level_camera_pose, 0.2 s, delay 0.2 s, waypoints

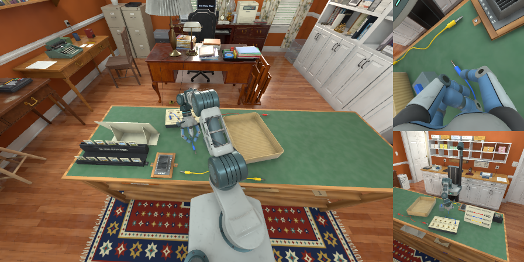R -28 693 491, 17 81 -57, -23 59 77, 0, tips 0 19 132, 18 0 158, 0 -19 97, -18 0 157. Base. Head 1 51. Camera 752, 0 77 63, 100 0 0
R493673373517581443477559577000t500500500i500500500m500500500r500500500 B500500500 E500500

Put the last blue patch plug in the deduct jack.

R493676373517581444477559578000t500507493i500500499m500496501 E499500
